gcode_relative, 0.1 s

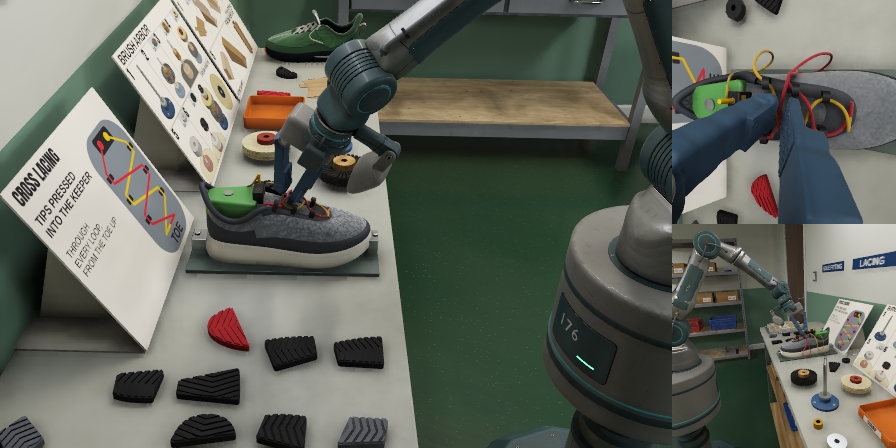R 594 -230 972, 26 -41 -87, -74 50 -46, 8. Base. Camera 849 650 1502, -29 -79 -54, -94 34 2

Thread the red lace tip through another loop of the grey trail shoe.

G91 G1 X0.1 Y-0.3 Z0.5 A-1.9 B2.6 C-1.3 S9.1
